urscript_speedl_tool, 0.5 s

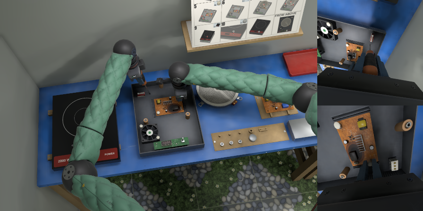R 31 1367 752, 1 100 0, -15 0 99, 13. L -138 1263 792, 21 98 0, -13 3 99, 29. Base. Camera 1415, -4 89 46, 100 5 0

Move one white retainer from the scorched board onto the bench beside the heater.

speedl(in_tool([-0.046, -0.107, -0.043, 0.00, 0.00, 0.01]), a=5) # right
rq_move(254) # right
speedl(in_tool([0.000, 0.000, 0.000, 0.00, 0.00, 0.00]), a=5) # left
rq_move(255) # left
set_base([0.000, 0.000, 0.000])
